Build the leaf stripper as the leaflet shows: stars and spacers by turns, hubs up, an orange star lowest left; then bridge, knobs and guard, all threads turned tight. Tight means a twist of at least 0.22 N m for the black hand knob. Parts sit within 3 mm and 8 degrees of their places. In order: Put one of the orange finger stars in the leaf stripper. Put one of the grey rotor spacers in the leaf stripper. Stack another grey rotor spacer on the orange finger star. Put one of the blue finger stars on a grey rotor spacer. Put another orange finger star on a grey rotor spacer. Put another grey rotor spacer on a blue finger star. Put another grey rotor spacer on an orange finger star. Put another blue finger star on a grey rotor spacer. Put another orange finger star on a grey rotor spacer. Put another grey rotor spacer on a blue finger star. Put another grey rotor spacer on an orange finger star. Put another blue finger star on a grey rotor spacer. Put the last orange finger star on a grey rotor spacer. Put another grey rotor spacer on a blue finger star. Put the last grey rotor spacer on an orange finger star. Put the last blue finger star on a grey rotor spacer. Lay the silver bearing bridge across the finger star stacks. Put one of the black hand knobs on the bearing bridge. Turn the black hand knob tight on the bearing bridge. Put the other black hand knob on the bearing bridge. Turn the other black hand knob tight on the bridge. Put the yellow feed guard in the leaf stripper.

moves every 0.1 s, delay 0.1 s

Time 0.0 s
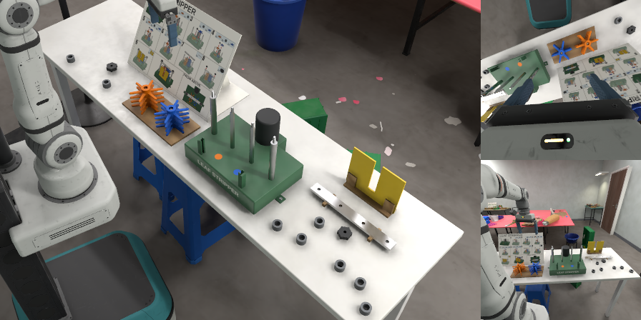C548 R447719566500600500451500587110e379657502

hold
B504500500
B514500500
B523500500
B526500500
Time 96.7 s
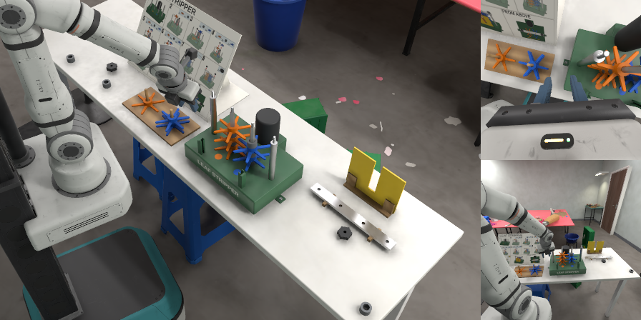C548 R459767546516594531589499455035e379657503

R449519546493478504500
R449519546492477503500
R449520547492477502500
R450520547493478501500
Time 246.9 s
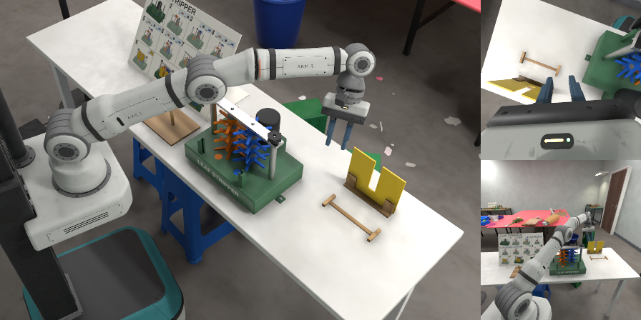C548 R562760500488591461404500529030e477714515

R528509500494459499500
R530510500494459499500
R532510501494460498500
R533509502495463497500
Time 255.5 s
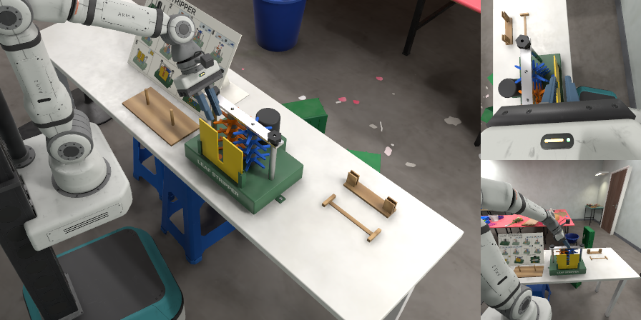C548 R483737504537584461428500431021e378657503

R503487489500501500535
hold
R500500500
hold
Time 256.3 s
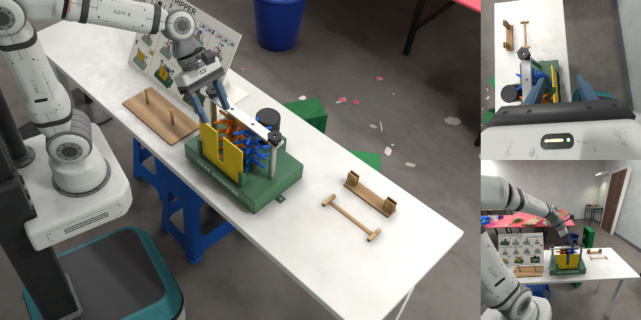C548 R484732500537584461427500432060e375657503

hold
hold
hold
hold
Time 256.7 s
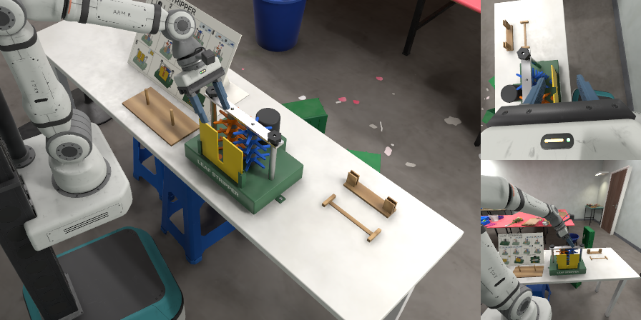C548 R484732500537584461427500432060e375657503

done
